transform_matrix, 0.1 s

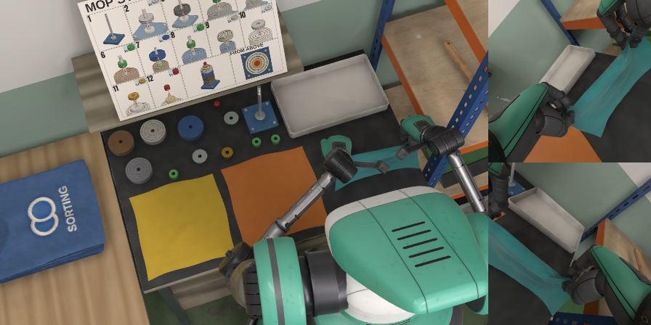R 443 -207 138, 0 0 -100, 98 20 0, 0, tips 15 38 122, 22 50 126, 5 51 124, -13 47 122, -27 49 110. L 411 -20 140, -2 0 -100, -98 20 2, 0, tips 18 -52 118, 22 -64 125, 4 -61 124, -13 -58 122, -28 -87 110. Base. Camera -261 254 1709, 41 -1 -91, -12 -99 -4
right matrix: -0.203 0.979 -0.003 0.443 0.979 0.203 -0.002 -0.207 -0.001 -0.004 -1.000 0.138; gripper: 0.000; thumb: 0.015 0.038 0.122; index: 0.022 0.050 0.126; middle: 0.005 0.051 0.124; ring: -0.013 0.047 0.122; little: -0.027 0.049 0.110
left matrix: -0.203 -0.979 -0.018 0.411 -0.979 0.203 0.005 -0.020 -0.001 0.019 -1.000 0.140; gripper: 0.000; thumb: 0.018 -0.052 0.118; index: 0.022 -0.064 0.125; middle: 0.004 -0.061 0.124; ring: -0.013 -0.058 0.122; little: -0.028 -0.087 0.110
base: 0.000 0.000 0.000

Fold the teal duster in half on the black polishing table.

right matrix: -0.203 0.979 -0.005 0.442 0.979 0.203 -0.003 -0.208 -0.002 -0.006 -1.000 0.140; thumb: 0.019 0.068 0.107; index: 0.019 0.027 0.114; middle: 0.005 0.042 0.120
left matrix: -0.204 -0.979 -0.021 0.409 -0.979 0.204 0.006 -0.020 -0.001 0.022 -1.000 0.142; thumb: 0.019 -0.069 0.108; index: 0.020 -0.044 0.118; middle: 0.004 -0.055 0.121; little: -0.027 -0.088 0.110
